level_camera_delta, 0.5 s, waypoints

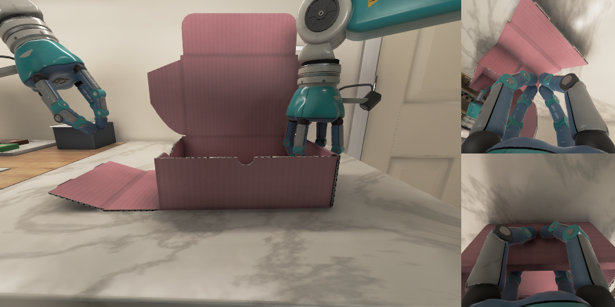R 134 105 318, 0 100 -1, -71 -1 -70, 11, tips 0 -12 121, 13 0 121, 0 12 121, -12 0 121. L -223 36 320, 49 87 0, -87 49 2, 7, tips 0 11 123, 10 0 123, 0 -10 123, -11 0 123. Base. Head 6 15. Camera 144, 0 26 97, 100 0 0

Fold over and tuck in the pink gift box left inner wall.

R499499500500500500489t500513493i480500488m500481489r520500488 L456544500498497475501t500500500i501500500m500500500r500500500 B500500500 E501500
